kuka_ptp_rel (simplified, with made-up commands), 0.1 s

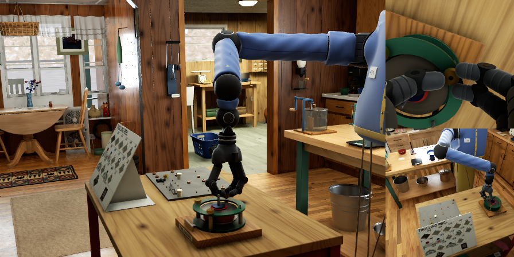R joints 95 16 -111 100 -68 -1 -34, 723 48 936, 4 3 -100, -89 -46 -5, 10, tips 0 -18 158, 15 16 160, -15 13 160. Torso joints 796. Base. Camera 1013 1394 1396, -13 -98 -17, -99 14 -3

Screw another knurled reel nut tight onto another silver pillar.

PTP_REL {A1 -0.85, A2 0.09, A3 1.22, A4 -0.27, A5 -1.43, A6 -0.65, A7 9.97}
GRIP(0.0)
